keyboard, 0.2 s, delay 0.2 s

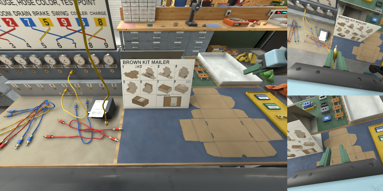R 442 239 358, 0 82 58, 100 0 0, 27. L -101 -25 283, -1 97 24, 100 1 2, 14. Base. Head 0 47. Camera 547, 0 73 68, 100 0 0

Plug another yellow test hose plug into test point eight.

L> x14
